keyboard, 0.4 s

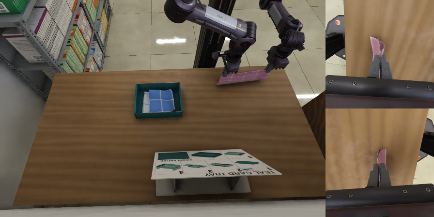R 316 756 607, 0 100 3, -10 -3 99, 3. L 553 757 633, 0 100 4, 10 4 -99, 3. Base. Camera 871, -2 88 47, 100 2 0

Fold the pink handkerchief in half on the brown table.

R> d3 f19 s29 i4 j1 z2 L> d3 f19 s28 i5 j1
